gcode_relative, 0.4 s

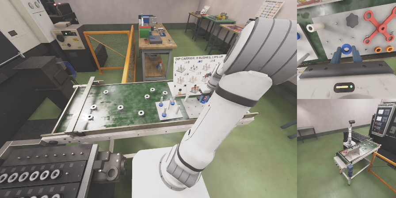R 406 -277 89, 0 0 -100, -4 -100 0, 30. Base. Head -6 48. Camera 2 142 597, 66 -7 -74, -10 -100 0

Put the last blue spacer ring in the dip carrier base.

G91 G1 X-17.1 Y83.5 Z26.7 A0.2 B0.1 C14.4 S0.3
